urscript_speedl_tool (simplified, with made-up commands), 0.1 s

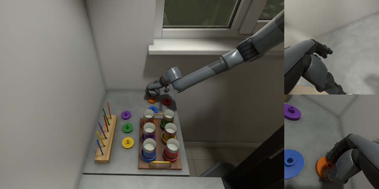R 61 651 669, -1 100 1, -90 -1 43, 24, tips 16 26 124, 25 66 125, 6 67 125, -13 41 66. L 283 383 -30, 0 100 0, 87 0 49, 96, tips 17 13 122, 29 -106 123, 6 -107 125, -18 -107 121. Base. Camera 686, 0 69 73, 100 1 0

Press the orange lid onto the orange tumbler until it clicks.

right: speedl(in_tool([-0.004, 0.004, 0.009, 0.03, 0.04, 0.04]), a=5)
right: rq_move(215)
right: set_thumb([0.000, 0.000, 0.000])
right: set_index([-0.002, -0.020, 0.000])
right: set_middle([0.000, -0.018, 0.000])
right: set_ring([0.000, 0.000, 0.000])
left: speedl(in_tool([0.000, 0.000, 0.000, 0.00, 0.00, 0.00]), a=5)
left: rq_move(0)
left: set_thumb([0.000, 0.000, 0.000])
left: set_index([0.000, 0.000, 0.000])
left: set_middle([0.000, 0.000, 0.000])
left: set_ring([0.000, 0.000, 0.000])
set_base([0.000, 0.000, 0.00])
